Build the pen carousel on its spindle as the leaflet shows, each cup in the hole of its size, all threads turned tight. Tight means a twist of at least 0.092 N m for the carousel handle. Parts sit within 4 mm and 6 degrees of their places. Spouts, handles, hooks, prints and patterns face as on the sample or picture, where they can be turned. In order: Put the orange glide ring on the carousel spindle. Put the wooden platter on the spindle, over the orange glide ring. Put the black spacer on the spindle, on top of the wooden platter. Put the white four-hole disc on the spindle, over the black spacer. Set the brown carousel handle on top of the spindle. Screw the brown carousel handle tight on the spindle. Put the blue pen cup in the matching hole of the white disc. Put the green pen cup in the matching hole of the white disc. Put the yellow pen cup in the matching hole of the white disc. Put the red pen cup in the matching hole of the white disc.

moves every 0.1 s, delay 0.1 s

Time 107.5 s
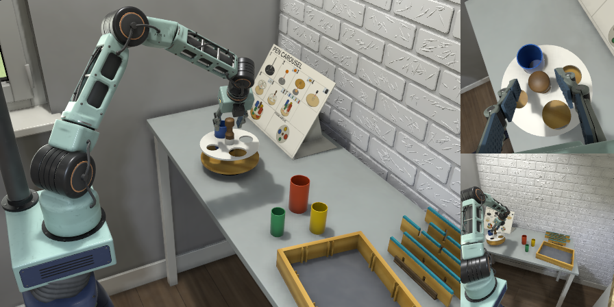C532 R496698606490584553598500518062e432593540

R515502456498523500500e488484485
R515503455498523500500e488486486
R514503456498522500500e491488486
R515503455498523501500e492489486
R515503455499523501500e493490487
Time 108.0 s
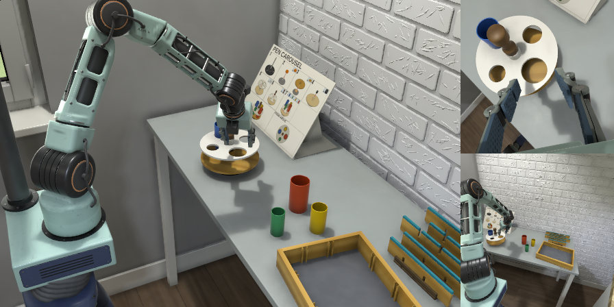C532 R504700582513585551597501474062e427585532

R515503455499523500500
R515503455498523500500
R514503455498523501500
R514503456498523501500
R515503455498523500500
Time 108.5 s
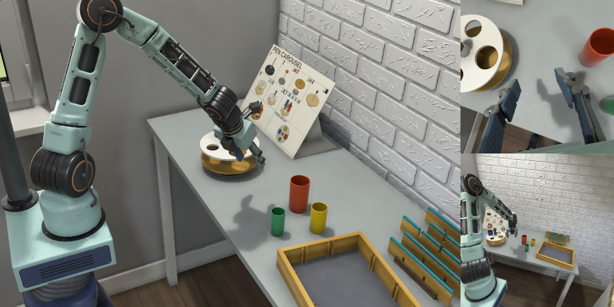C532 R512701557532586539577501436062e425581525

R515503454499523500500e498499499
R514503455499523501500
R514503456499523501500
R513503459499521501500
R511505466498517501500
